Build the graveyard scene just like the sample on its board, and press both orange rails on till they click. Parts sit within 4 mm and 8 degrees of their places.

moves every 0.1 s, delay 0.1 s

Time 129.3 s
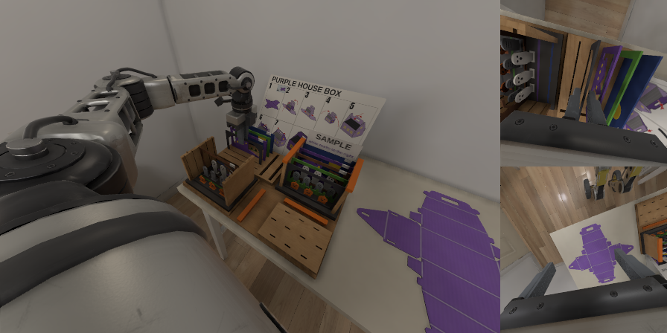C545 R609518228500600500428500569110e588482162 L494597378500600500559500580014e434538338 E543545

L500500500500500500486
hold
hold
hold
L500499500
L500494500
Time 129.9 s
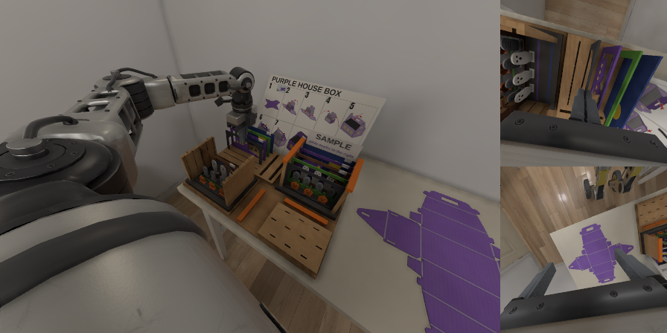C545 R609518228500600500428500569110e588482162 L494597378500600500559500580002e434538338 E543545

L500487500
L500479500
L500473500
L500463500
L500454500
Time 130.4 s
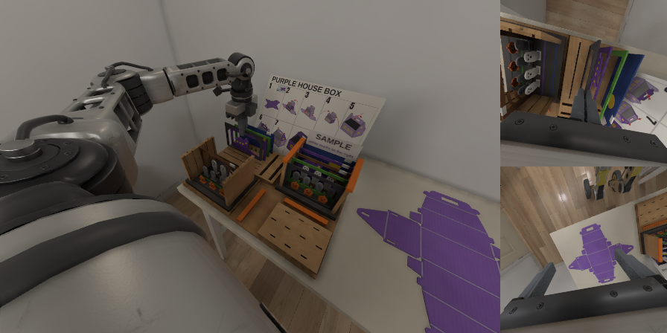C545 R609518228500600500428500569110e588482162 L494586378500600500559500580002e434536338 E543545

L500450499
L498452496
L492462488499500501500
L486474478498500501500
L479487467498500501500
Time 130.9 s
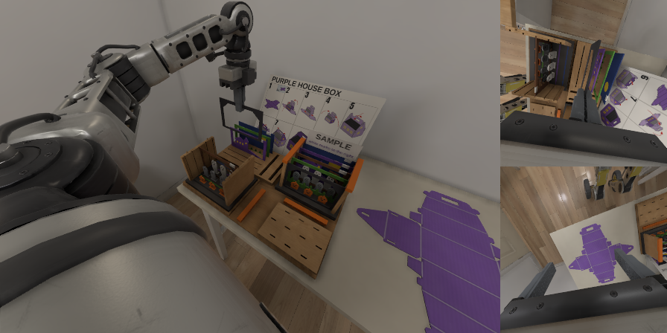C545 R609518228500600500428500569110e588482162 L491562375499600500560501580002e435530338 E543545

L473496459497500502500
L471500455496500503500
L472501455496500503500
L472501455496500502500
L472501456496500502500
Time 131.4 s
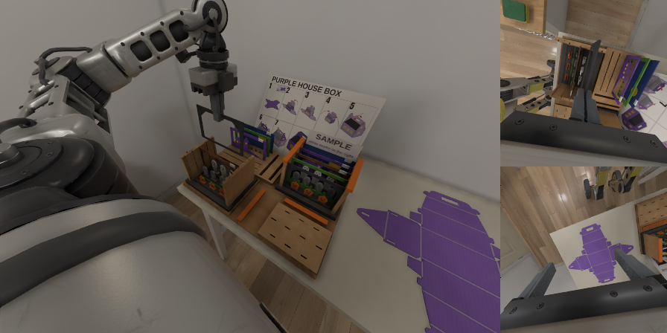C545 R609518228500600500428500569110e588482162 L477560352495600495559507580002e418530330 E543545

L476503463497500502500
L482505472497500501500
L490509483
L496512493
L499508498
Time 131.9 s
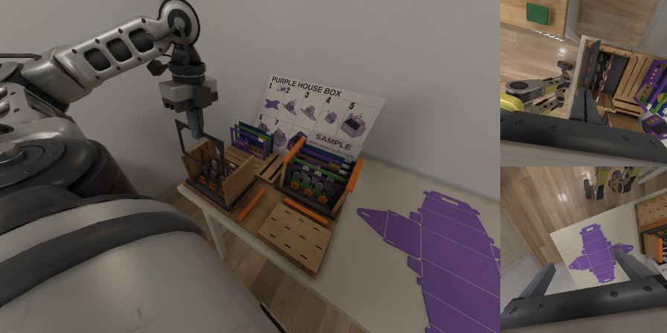C545 R609518228500600500428500569110e588482162 L467563337494599491559511580002e406529319 E543545

hold
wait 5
L501503501500500501500
L501505501
L501504501
hold
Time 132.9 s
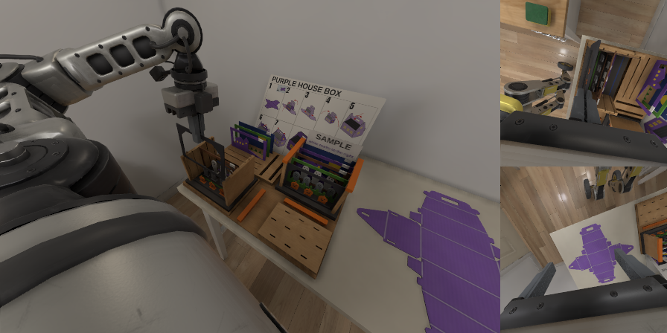C545 R609518228500600500428500569110e588482162 L467566337493599491559512580002e405529318 E543545

L501500501
L501500502
L501500502
L501500502
L499501499502500498500
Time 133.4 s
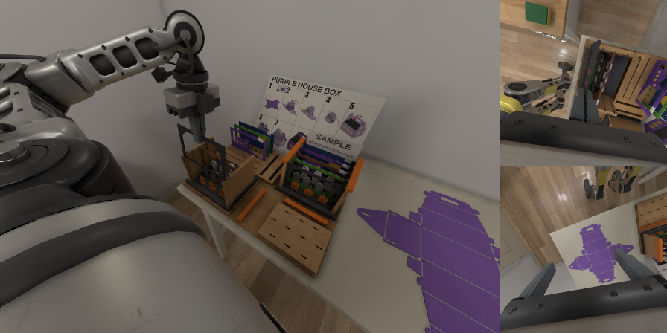C545 R609518228500600500428500569110e588482162 L467566337492599490559512580002e406529319 E543545

L497502496504500497500
L498502497504500497500e493502493
hold
L500500500
hold
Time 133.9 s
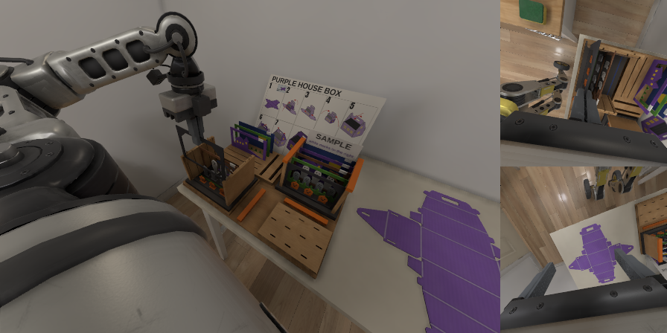C545 R609518228500600500428500569110e588482162 L467566336496600494559507580002e403530316 E543545

hold
L499504498502500498500
L498509496504500497500
L497517496504500497500
L498525498503500498500
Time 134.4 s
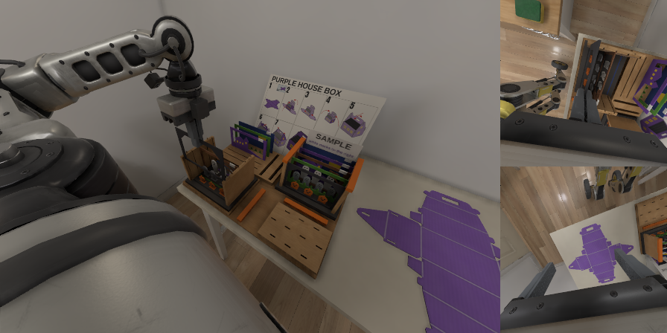C545 R609518228500600500428500569110e588482162 L466568335498600497559503580002e401530313 E543545

L499534499
L499538500
L499535500e499502499
L500529499
L501521500
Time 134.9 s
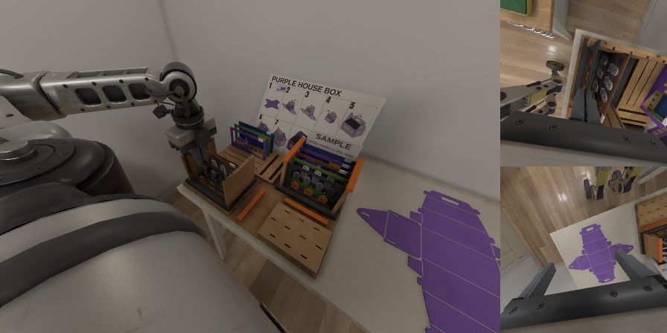C545 R609518228500600500428500569110e588482162 L465586335500600500559500580002e398529309 E543545

L500514500
L500507500
hold
hold
L500500500500500500512
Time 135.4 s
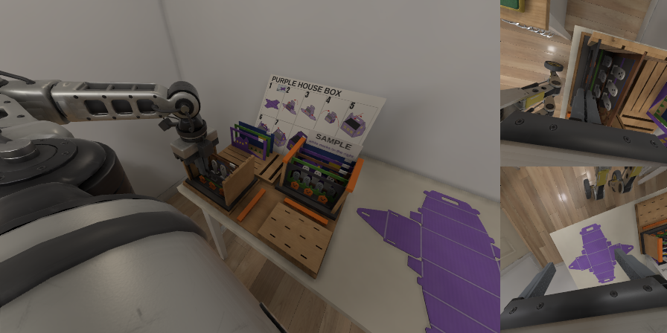C545 R609518228500600500428500569110e588482162 L466593335500600500559500580002e399529309 E543545

hold
hold
hold
L500499500
L500494500
L500488500
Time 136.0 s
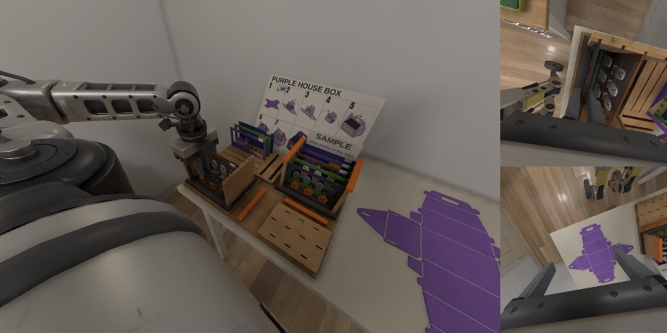C545 R609518228500600500428500569110e588482162 L466593335500600500559500580014e399529309 E543545

L500480500
L501475502
L505480508
L511489516
L518498528
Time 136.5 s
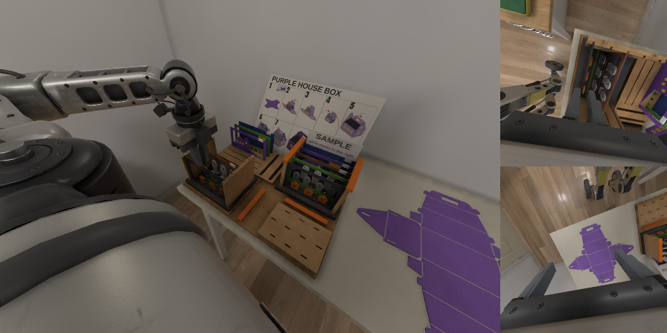C545 R609518228500600500428500569110e588482162 L466583336500600500559500580014e399529310 E543545

L523503536
L527504540
L528504542
L527505543
L527505543e534502525
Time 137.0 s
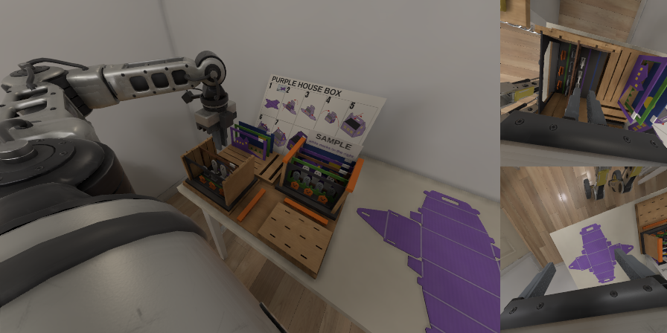C545 R609518228500600500428500569110e588482162 L479583355500600499559501580014e414532326 E543545

L527504542e536500523
L527504542
L525505539
L521506533
L514508522
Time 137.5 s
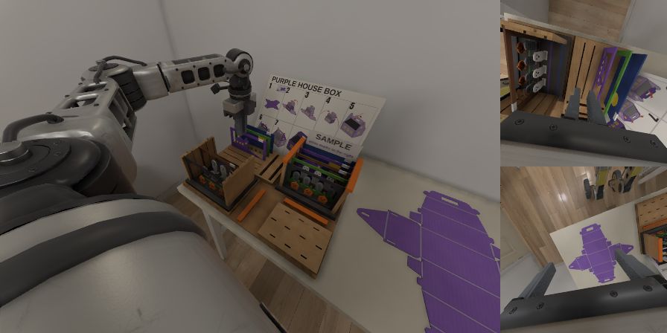C545 R609518228500600500428500569110e588482162 L494586378500600499559501580014e434533338 E543545

L506509511
L501506504
hold
hold
hold
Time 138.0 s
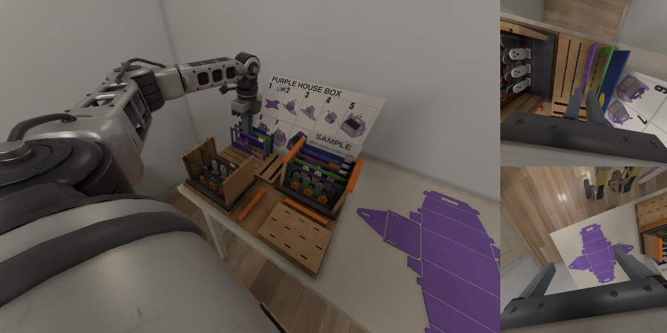C545 R609518228500600500428500569110e588482162 L498589384500600500559500580014e441535340 E543545

L500503501
L500507501
L500513500
L500517500
L500515500
L500510500
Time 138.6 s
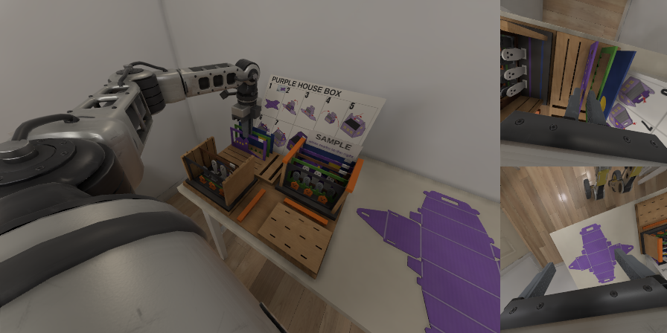C545 R609518228500600500428500569110e588482162 L498594384500600500559500580014e441536340 E543545

L500505500
hold
hold
L500500500500500500486
hold
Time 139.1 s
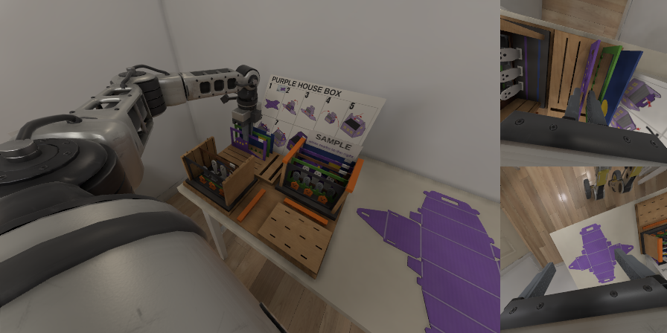C545 R609518228500600500428500569110e588482162 L498597384500600500559500580014e441537340 E543545

hold
hold
L500496500
L500490500
L500483500
L500476500
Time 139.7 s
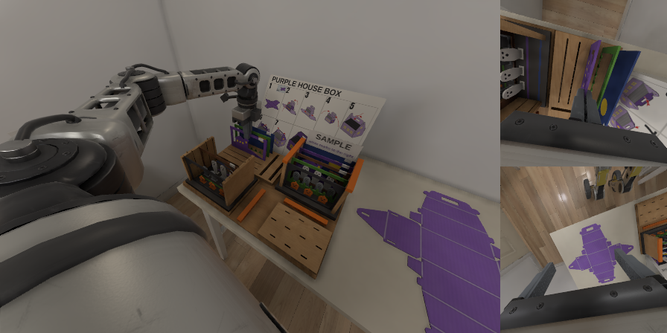C545 R609518228500600500428500569110e588482162 L498595384500600500559500580002e441537340 E543545

L500466500
L500456500
L500451499
L500450498
L495457491501500500500
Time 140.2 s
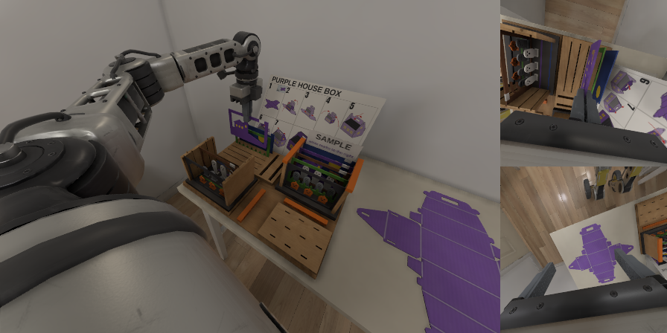C545 R609518228500600500428500569110e588482162 L498575384500600500560500580002e441531340 E543545

L488469481502500499500
L481482470502500498500
L476494461503500497500
L473500457503500497500
L473501456503500497500
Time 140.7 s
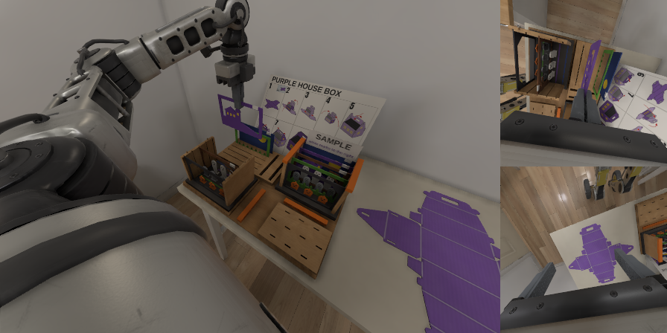C545 R609518228500600500428500569110e588482162 L490560371503600505559494580002e429528335 E543545

L476502459503500498500
L480504466502501498500
L486507477
L493511489500500499500
L498510496
